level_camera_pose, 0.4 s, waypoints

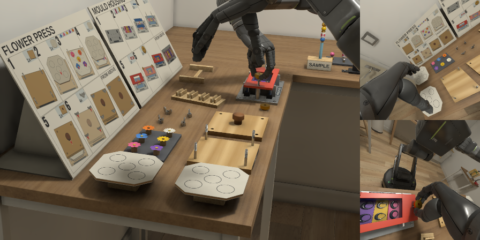R 237 457 1531, 0 100 0, 69 0 -72, 18, tips 15 31 124, 24 64 125, 6 63 125, -10 43 56, -22 41 51. L 105 282 1054, 0 100 0, 97 0 -25, 96, tips 15 12 123, 21 -106 124, 4 -106 125, -13 -107 122, -28 -104 102. Base. Camera 1340, 1 37 93, 100 -3 0
R559614633500600500569500428018t500500500i500500500m500500500r500500500l500500500 L526571514500600500597500475096t500500500i500500500m500500500r500500500l500500500 B500500500

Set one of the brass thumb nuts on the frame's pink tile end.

R559616633500600500569500428003t502514496i499491497m501493498
